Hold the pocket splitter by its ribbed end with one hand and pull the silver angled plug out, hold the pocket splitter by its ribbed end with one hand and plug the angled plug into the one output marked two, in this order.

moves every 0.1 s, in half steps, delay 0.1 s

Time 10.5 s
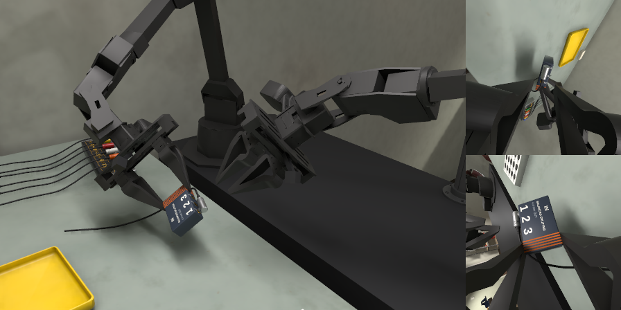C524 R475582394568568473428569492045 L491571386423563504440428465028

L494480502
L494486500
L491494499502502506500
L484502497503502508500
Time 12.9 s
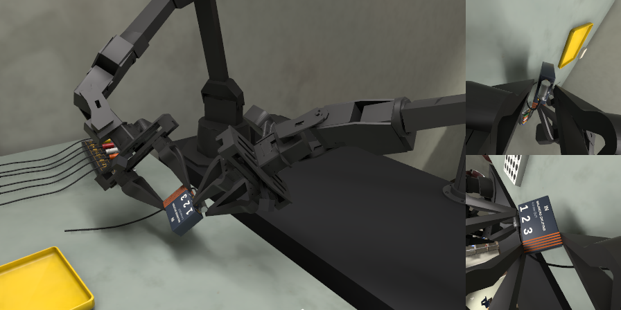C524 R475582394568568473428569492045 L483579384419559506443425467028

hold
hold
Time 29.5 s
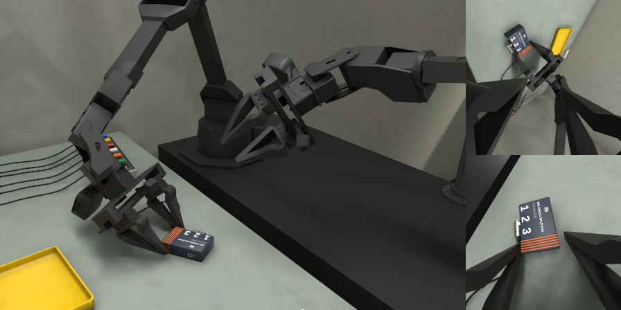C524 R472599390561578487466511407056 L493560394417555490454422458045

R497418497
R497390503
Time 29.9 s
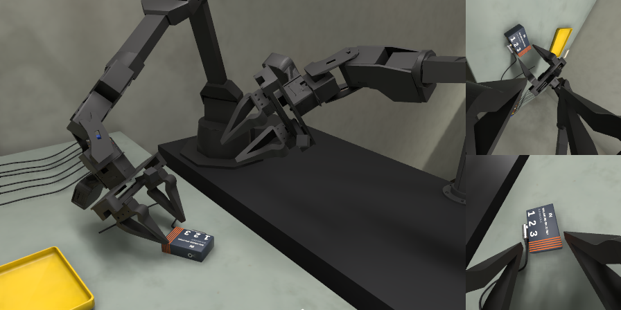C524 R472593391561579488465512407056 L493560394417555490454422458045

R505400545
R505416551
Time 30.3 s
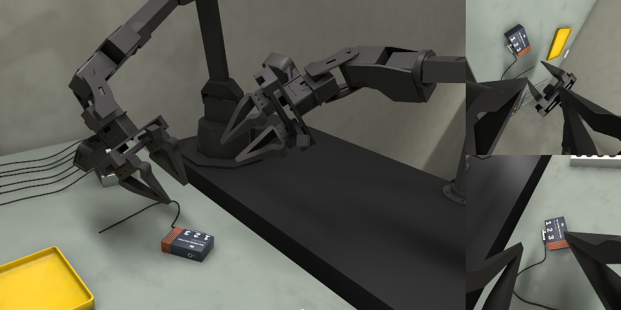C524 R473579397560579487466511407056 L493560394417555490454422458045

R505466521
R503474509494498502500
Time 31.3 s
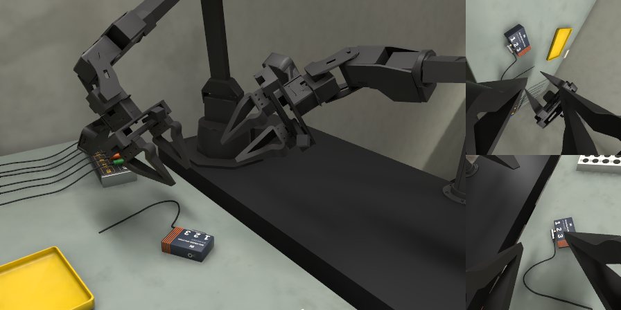C524 R474575401561579487467510406056 L493560394417555490454422458045

hold
hold
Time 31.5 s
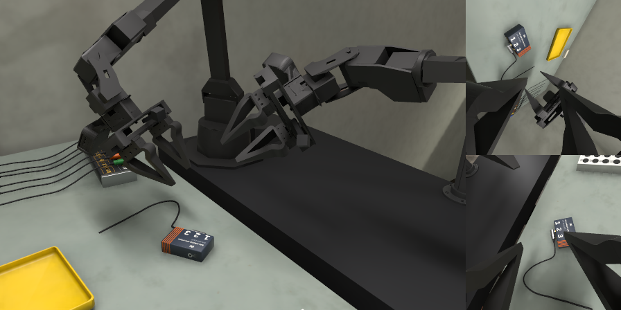C524 R474575401561579487467510406056 L493560394417555490454422458045

done
